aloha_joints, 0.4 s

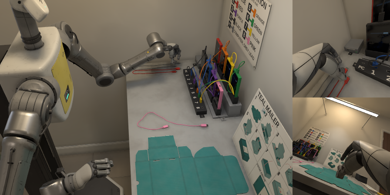R joints -15 69 -69 120 -111 -75 145, 275 -237 99, 84 31 -44, 47 -2 88, 9, tips 17 33 122, 18 68 124, 7 47 81, -11 44 71. L joints 18 21 11 95 -3 -75 51, 662 515 78, 30 -9 -95, -61 -78 -12, 9, tips 17 -33 122, 18 -69 124, 7 -47 80, -11 -43 71. Torso joints 803. Base. Camera 398 -912 1025, 3 76 -65, 100 -8 -4
[0.322, 0.364, 0.183, 1.661, -0.060, -1.307, 0.895, 0.09, 0.017, -0.033, 0.122, 0.018, -0.069, 0.124, 0.007, -0.047, 0.080, -0.011, -0.043, 0.071, -0.263, 1.196, -1.211, 2.097, -1.946, -1.307, 2.538, 0.09, 0.017, 0.033, 0.122, 0.018, 0.068, 0.124, 0.007, 0.047, 0.081, -0.011, 0.044, 0.071, 0.803, 0.000, 0.000, 0.000]

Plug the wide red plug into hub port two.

[0.337, 0.212, 0.294, 1.563, -0.324, -1.257, 1.259, 0.09, 0.016, -0.033, 0.122, 0.018, -0.069, 0.124, 0.007, -0.047, 0.080, -0.011, -0.043, 0.071, -0.263, 1.196, -1.211, 2.096, -1.946, -1.307, 2.539, 0.09, 0.017, 0.033, 0.122, 0.018, 0.068, 0.124, 0.007, 0.047, 0.081, -0.011, 0.044, 0.071, 0.803, 0.000, 0.000, 0.000]
